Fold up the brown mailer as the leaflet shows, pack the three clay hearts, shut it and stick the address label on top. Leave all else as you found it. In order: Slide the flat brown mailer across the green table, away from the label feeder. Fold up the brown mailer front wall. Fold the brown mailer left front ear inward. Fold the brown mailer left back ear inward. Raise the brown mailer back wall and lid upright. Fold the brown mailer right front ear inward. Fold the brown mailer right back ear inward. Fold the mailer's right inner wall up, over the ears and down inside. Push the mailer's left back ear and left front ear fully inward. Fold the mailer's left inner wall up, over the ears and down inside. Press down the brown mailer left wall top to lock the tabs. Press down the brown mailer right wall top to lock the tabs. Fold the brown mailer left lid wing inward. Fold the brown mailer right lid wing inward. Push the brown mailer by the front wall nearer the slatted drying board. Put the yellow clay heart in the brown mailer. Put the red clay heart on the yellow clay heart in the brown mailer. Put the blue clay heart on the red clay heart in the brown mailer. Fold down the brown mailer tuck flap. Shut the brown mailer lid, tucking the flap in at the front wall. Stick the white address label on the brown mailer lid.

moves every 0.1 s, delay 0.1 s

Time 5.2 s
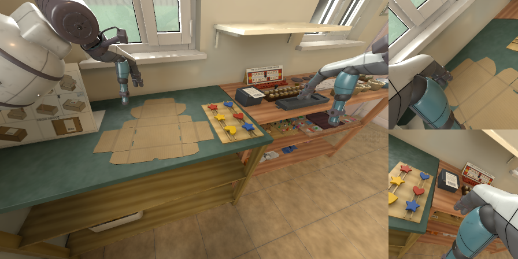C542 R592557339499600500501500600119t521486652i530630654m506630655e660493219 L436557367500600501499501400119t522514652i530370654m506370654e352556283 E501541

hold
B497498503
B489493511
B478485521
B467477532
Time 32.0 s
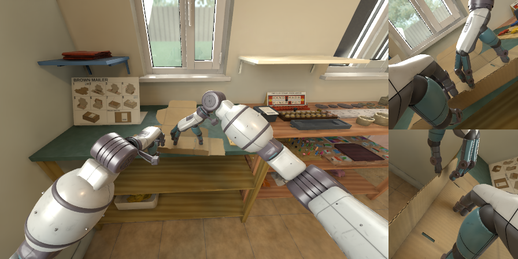C533 R488607384500599513400500504115t522490653i530625655m506626655e588595310 L456599364506590544488544411022t522466653i529423655m506425655e381630253 E497533

R500500500m501500500 L500501500501500500500t500496500i500505500m500505500
R500499500i500501500m501500500 L500501500501500500500t500496500i500505500m500505500
R500498501i500501499 L500501499501500500500t500495500i500505500m500505500
R500497500 Lt499495500i500505500m500505500
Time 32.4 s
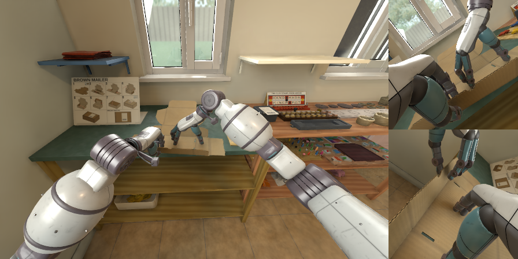C533 R488606384501599512400501503116t522490653i530625655m507627655e588594310 L456599364506589545488545412012t522461653i529428655m506430655e381631252 E497533

R500496500m499500499 L500500499501500500500t499495500i500505500m500505500
R500496500 Lt500495500i500505500
R500496500m499500500 L500501500501500499500t500495500
R500496500 Lt500499500i500501500
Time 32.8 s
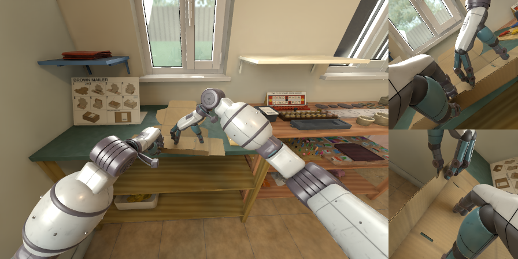C533 R488605384502599512400501503114t521490653i530621656m506626654e588593311 L456599363506589546488546412001t521456653i529434655m506435655e381631251 E497533

R500496500 L500501499501500500500t501488496i500508496m500505497
R498497501 L501501498501499500500t503476490i500516492m500509495
R497499502 L503501495500497500500t504468486i499521490m501512494
L507500492500495500500
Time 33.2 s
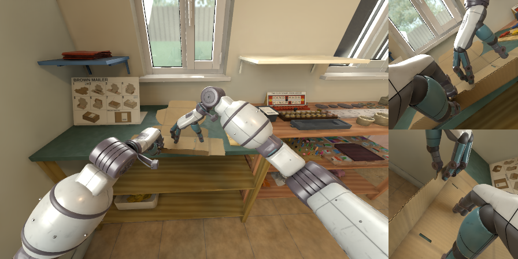C533 R487603384502599512400501503114t521490653i530621656m506626655e587592311 L456599363506588547489547413000t522453653i531436654m506436654e382632250 E497533

L509500489500494500500
R500500500 L511500487500493500500
L510501488500493501500m500512494
L508500491500494501500
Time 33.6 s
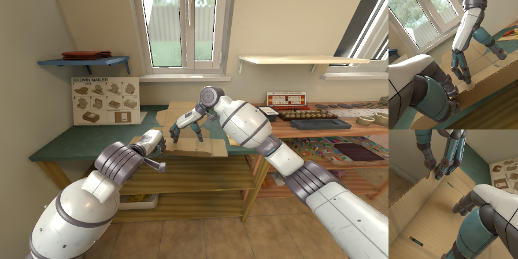C533 R487603385502599512400501503114t521490653i530621656m506626655e587592312 L460599358501588548498548412000t522453653i532436654m507436655e388636251 E497533

L506501494499496500500
L503500497
hold
hold
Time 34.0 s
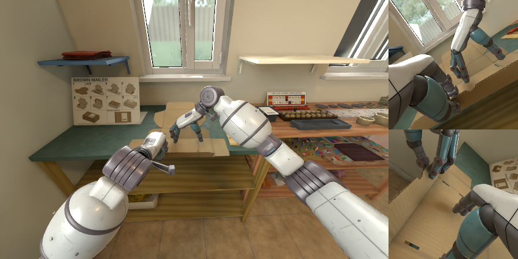C533 R487603385502599512400501503114t521490653i530621656m506626655e587592312 L462599356499588547502547412000t522454653i532437654m507436655e391637252 E497533

hold
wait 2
L500499499
L500498498
hold
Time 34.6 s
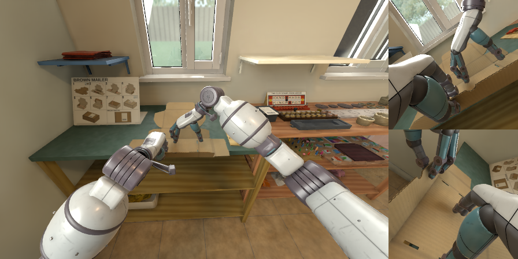C533 R487603385502599512400501503114t521490653i530621656m506626655e587592312 L462599355499588547501547412000t522454653i532437654m507436655e391637252 E497533

hold
hold
R501501499 L501501500500499500500
R501503499 L501501501500498500500
R502504499500501500500 L502500501500497500500
